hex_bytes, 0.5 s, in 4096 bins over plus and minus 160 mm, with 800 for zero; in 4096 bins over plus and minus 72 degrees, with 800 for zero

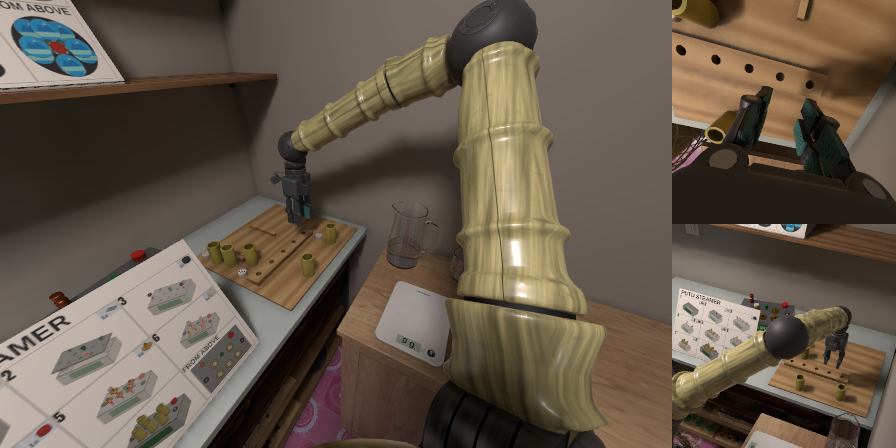R -123 440 696, -1 100 -1, 51 1 86, 40. Base. Camera 574, 0 56 83, 100 0 0

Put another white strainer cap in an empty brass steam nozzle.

6A3B158FB7F67F87C2A3A800800800
